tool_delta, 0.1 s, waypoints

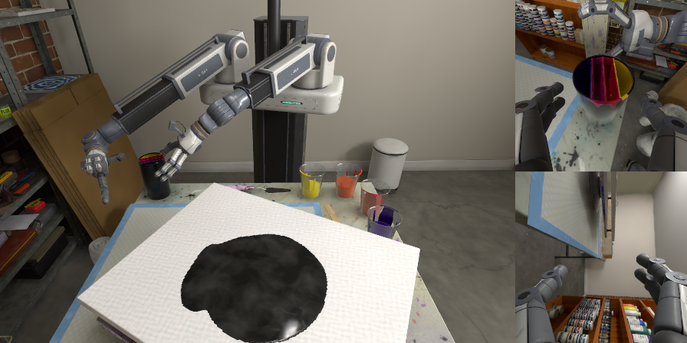R -465 493 734, 43 11 -90, 5 -99 -10, 98, tips 0 -58 146, 12 57 147, -12 57 147. L -308 479 818, -78 58 -26, -31 0 95, 106, tips 0 63 146, 12 -60 147, -12 -61 147. Camera 1463, -1 53 85, 100 2 0

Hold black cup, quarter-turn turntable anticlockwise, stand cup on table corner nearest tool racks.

R500500500500500500501t500501500i500500500m500501500 L508499450500500500502t500500500i500498500m500498500
